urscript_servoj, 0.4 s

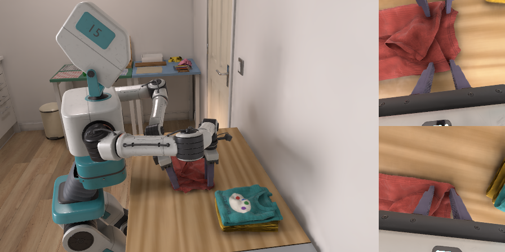R joints 100 38 -110 99 -84 76 69, 470 -177 22, 0 0 -100, -16 -99 0, 41. L joints 98 -14 -102 99 -101 78 106, 327 -144 24, 28 -5 -96, -16 -99 0, 42. Torso joints 269. Base. Camera 49 -1171 795, 29 86 -43, 94 -33 -2
servoj([1.7501, 0.6628, -1.9119, 1.7325, -1.4644, 1.3213, 1.1968]) # right
rq_move(173) # right
servoj([1.7100, -0.2490, -1.7882, 1.7247, -1.7552, 1.3692, 1.8481]) # left
rq_move(172) # left
set_torso([0.269])
set_base([0.000, 0.000, 0.0000])

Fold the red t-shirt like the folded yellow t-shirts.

servoj([1.7439, 0.6625, -1.9143, 1.7314, -1.4703, 1.3154, 1.1963]) # right
servoj([1.7064, -0.2475, -1.7929, 1.7231, -1.7585, 1.3652, 1.8468]) # left
